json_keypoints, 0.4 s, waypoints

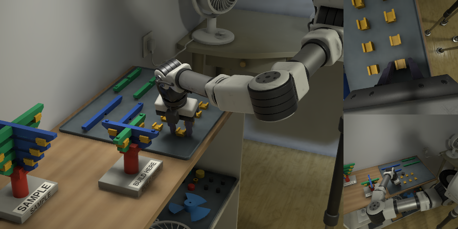R 626 -63 21, -14 -35 -93, -92 39 0, 40. Base. Camera 647 1374 814, 0 -89 -46, -100 -1 1
{"arm": {"points": [643.0, -21.8, 132.7, 653.6, -75.0, 21.6, 598.4, -51.8, 21.3]}, "base": [0.0, 0.0, 0.000]}

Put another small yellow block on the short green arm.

{"arm": {"points": [643.3, -21.9, 132.9, 635.4, -67.3, 21.7, 617.0, -59.5, 21.6]}}
